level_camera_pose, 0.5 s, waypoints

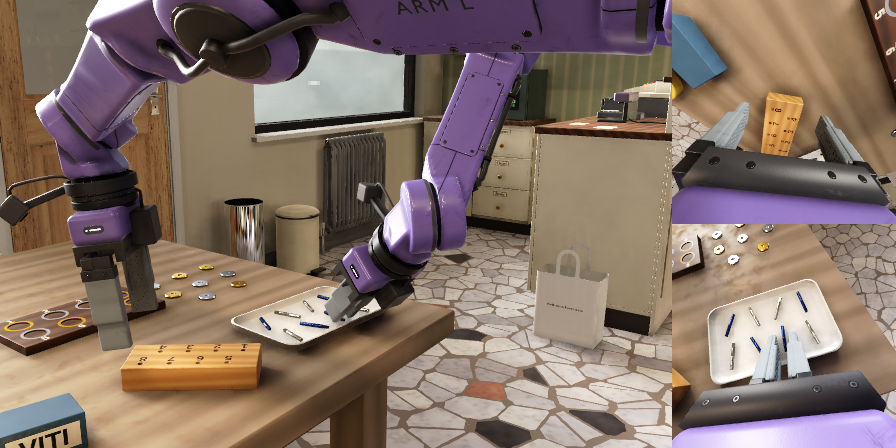R 8 297 794, -46 71 54, 76 0 65, 15. L -217 251 640, 13 99 1, -3 0 100, 94. Camera 322, 0 23 97, 100 0 0
R502574448454571554576500565015 L446563410513599501497500600094

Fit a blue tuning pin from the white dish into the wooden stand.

R502575449454571554577501564015 L446563410512599500496500600094
